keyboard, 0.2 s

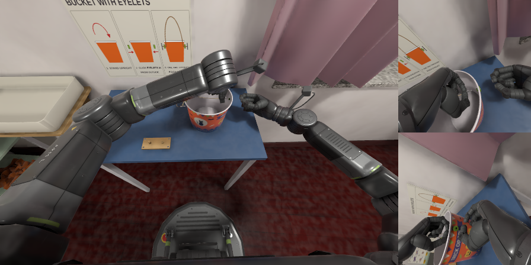R 156 378 391, -100 -8 2, -1 32 95, 0, tips 18 36 107, 19 58 107, 6 43 74, -10 40 66, -21 39 60. L 84 367 390, 20 98 6, 14 3 -99, 0, tips 17 -39 106, 19 -52 108, 7 -44 68, -10 -42 60, -21 -40 54. Base. Head -2 47. Camera 490, 0 84 54, 100 0 0

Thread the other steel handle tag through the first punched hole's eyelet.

L> d2 f4
